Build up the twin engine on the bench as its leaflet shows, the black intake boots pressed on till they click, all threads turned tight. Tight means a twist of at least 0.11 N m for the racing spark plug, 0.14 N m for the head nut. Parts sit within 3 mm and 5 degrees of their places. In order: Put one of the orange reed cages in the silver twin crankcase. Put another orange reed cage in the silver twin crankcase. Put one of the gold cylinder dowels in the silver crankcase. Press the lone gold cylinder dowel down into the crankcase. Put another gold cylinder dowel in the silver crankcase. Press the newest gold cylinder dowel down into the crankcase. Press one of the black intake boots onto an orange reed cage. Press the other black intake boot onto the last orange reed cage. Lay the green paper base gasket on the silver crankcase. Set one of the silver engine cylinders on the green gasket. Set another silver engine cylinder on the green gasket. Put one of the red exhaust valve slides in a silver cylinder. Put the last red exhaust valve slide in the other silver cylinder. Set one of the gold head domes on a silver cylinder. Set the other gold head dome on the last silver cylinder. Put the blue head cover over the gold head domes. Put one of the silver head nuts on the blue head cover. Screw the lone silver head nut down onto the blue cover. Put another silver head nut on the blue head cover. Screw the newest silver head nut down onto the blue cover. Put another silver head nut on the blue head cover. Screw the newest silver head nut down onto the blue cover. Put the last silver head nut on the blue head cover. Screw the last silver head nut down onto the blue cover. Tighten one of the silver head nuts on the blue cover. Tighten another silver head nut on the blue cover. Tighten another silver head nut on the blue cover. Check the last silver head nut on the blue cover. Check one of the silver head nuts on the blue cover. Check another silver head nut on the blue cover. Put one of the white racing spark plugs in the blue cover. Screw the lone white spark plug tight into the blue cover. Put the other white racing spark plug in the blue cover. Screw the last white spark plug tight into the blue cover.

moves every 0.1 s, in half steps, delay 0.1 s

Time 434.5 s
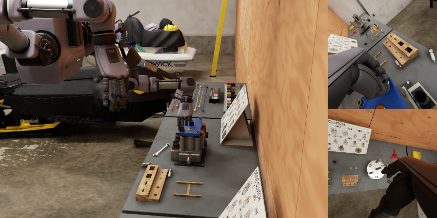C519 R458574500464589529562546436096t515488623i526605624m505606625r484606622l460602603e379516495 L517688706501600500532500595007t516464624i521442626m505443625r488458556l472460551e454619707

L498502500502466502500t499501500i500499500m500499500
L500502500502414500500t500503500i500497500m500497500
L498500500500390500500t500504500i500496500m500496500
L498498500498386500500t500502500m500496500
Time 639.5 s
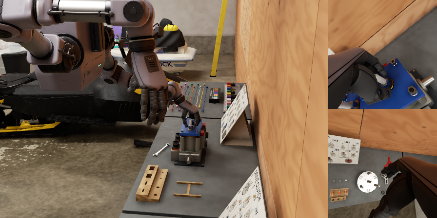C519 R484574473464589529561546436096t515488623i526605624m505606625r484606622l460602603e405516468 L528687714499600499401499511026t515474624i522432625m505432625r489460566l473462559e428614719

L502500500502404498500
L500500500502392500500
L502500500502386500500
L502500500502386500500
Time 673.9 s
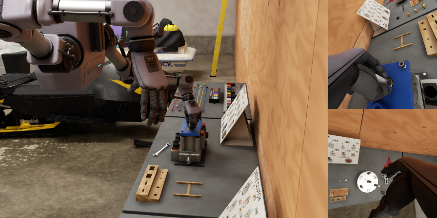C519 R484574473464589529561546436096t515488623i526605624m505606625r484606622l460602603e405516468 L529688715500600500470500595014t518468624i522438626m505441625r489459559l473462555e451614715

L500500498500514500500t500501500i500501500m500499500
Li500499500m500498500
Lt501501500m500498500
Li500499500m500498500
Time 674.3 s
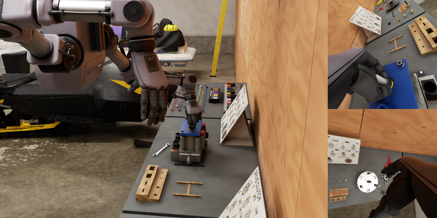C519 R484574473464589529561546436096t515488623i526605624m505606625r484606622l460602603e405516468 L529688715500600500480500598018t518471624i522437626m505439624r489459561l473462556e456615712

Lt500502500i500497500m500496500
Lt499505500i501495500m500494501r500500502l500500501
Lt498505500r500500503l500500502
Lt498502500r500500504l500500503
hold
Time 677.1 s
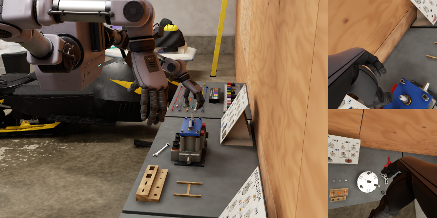C519 R484574473464589529561546436096t515488623i526605624m505606625r484606622l460602603e405516468 L532658711500600500417500556045t515483624i523424626m505423625r489460566l473462559e441573738

hold
hold
hold
hold
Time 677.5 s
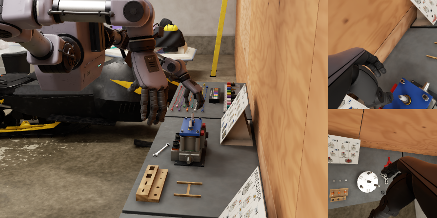C519 R484574473464589529561546436096t515488623i526605624m505606625r484606622l460602603e405516468 L532658711500600500417500556045t515483624i523424626m505423625r489460566l473462559e441573738

hold
hold
hold
hold
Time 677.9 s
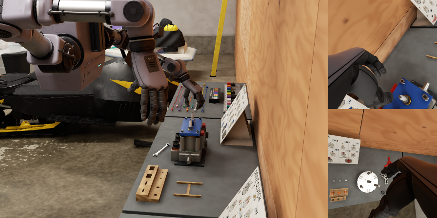C519 R484574473464589529561546436096t515488623i526605624m505606625r484606622l460602603e405516468 L532658711500600500417500556045t515483624i523424626m505423625r489460566l473462559e441573738

done
